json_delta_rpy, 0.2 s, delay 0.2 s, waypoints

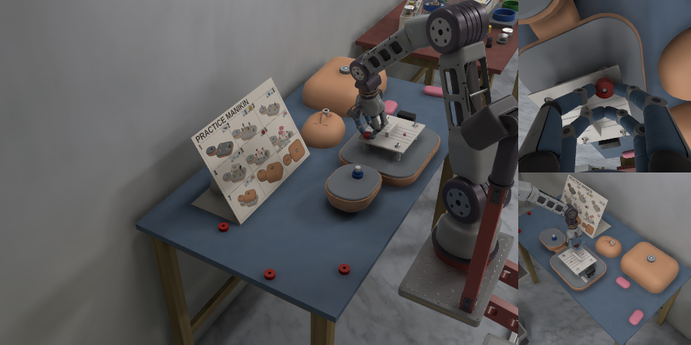R 708 -253 122, -5 -20 -98, 95 -32 1, 23, tips 19 -19 146, 18 20 146, -18 5 141, -18 -6 141. Base. Camera 129 1196 1108, 47 -65 -60, -83 -55 -5

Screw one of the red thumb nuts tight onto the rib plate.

{"arm": {"position": {"x": -11.1, "y": 9.5, "z": 0.0}, "rotation": {"roll": 0.3, "pitch": 0.2, "yaw": -54.7}, "grip": 0.07, "thumb": {"thumb_x": -0.1, "thumb_y": 21.8, "thumb_z": -9.9}, "index": {"index_x": 0.0, "index_y": -32.3, "index_z": -15.3}, "middle": {"middle_x": 0.0, "middle_y": -15.3, "middle_z": -8.8}, "ring": {"ring_x": 0.0, "ring_y": 16.2, "ring_z": -9.1}}, "base": {"forward": 0.0, "left": -0.6, "turn_left": 0.0}}
